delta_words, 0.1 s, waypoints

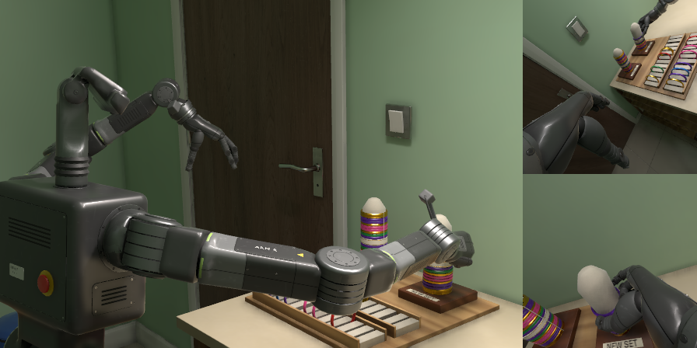R 393 558 1600, -22 53 82, 96 -2 27, 42, tips 15 9 124, 15 86 126, 6 45 62, -10 43 56, -22 42 51. L -145 397 1867, 0 100 0, -99 0 -11, 96, tips 15 12 123, 21 -106 124, 4 -106 125, -13 -107 122, -28 -104 102. Base. Camera 691, -1 22 98, 100 3 0

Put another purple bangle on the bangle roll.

R down 8 near 1 open 2t500499500i500501500m500500500r500500500l500500500 L right 0 ccw 1 B500500500
